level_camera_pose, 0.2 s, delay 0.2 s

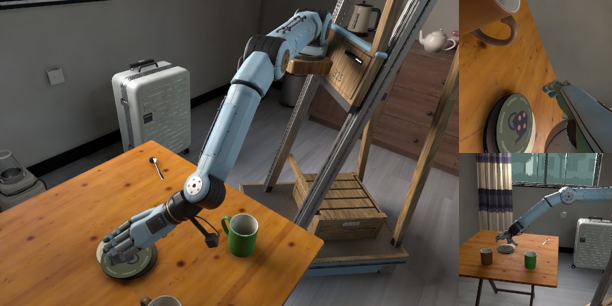R -183 631 480, -40 84 37, -72 -4 -69, 96, tips 16 -34 109, 21 127 110, 4 127 111, -13 128 107, -30 123 86. Camera 1338, 4 58 82, 100 -6 0
R454658370460584537428496431096t500500500i500500500m500500500r500500500l500500500

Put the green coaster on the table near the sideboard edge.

R453658370459583538428497430096
